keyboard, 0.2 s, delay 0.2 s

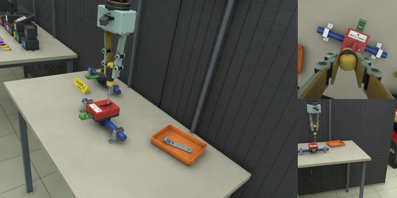R -91 376 908, 0 100 0, -80 0 59, 32. Base. Camera 651, 7 47 88, 99 -16 0

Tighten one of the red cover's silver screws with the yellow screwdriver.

> a1 q17 x9
